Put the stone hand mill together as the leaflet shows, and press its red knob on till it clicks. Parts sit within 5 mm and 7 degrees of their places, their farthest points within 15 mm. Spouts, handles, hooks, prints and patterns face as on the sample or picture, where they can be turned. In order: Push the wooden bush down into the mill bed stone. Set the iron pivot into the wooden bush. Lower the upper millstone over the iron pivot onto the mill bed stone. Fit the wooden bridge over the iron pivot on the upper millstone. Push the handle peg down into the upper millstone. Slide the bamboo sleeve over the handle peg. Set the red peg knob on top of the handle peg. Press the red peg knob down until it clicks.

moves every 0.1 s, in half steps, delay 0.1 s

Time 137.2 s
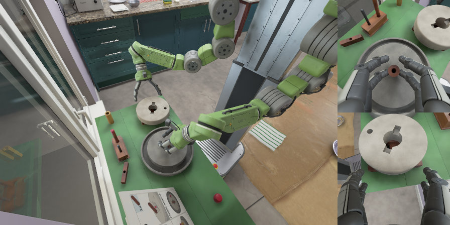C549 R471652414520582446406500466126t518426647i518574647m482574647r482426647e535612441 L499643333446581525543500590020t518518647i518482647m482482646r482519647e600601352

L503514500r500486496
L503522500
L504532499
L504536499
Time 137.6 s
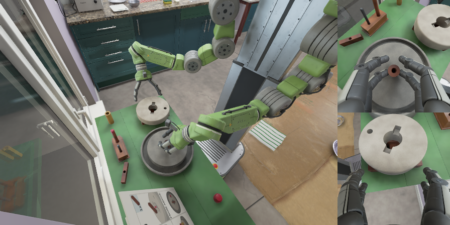C549 R471652414519582446406500466126t518426647i518574647m482574647r482426647e535612441 L499645333447581525543500590020t518518647i518482647m482482646r482519647e600602353

L503534500r500485496
L504530502r500485496
Lm500511497
L503530500r500485496
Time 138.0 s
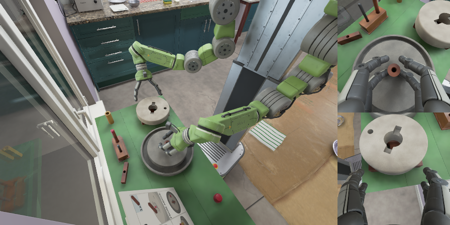C549 R472652414519582446406500466126t518426647i518574647m482574647r482426647e535612441 L499647333446580525543501590020t518518647i518482647m482482646r482518646e601603353

L503526500
L503520500
L501514502
L501510502
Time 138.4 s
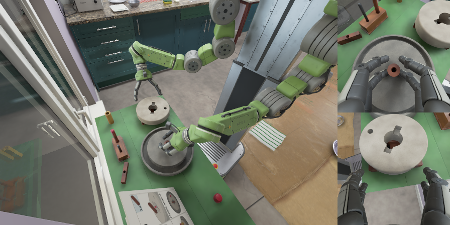C549 R472652414519582446406500466126t518426647i518574647m482574647r482426647e535612441 L499647333446580525543500590020t518518647i518482647m482482646r482518646e600602353

Lr500484496
L501508502
hold
hold
Lm500512497
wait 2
L500504500t500505500i500495500m500507498r500490496
L500498500t500509500i500491500m500501498r500496497
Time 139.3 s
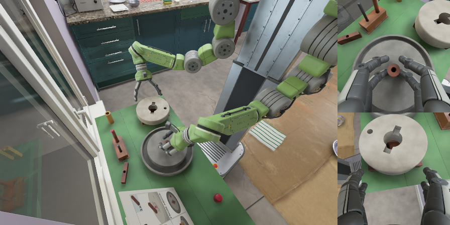C549 R471652414519582446406500466126t518426647i518574647m482574647r482426647e535612441 L499647333447581525543500590020t518518647i518482647m482482647r482518647e600602353

Lm500499498r500497497
Lm500498498r500499497
Lm500497499r500500498
Lm500496500r500501499
